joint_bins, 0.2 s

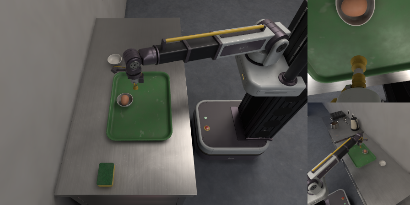R joints -20 97 126 109 0 -97 20, 715 246 141, 0 0 -100, 0 -100 0, 40. Torso joints 641. Camera 617 907 990, 1 -56 -83, -100 0 -1

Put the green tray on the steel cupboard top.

128 128 128 128 128 128 128 255 128
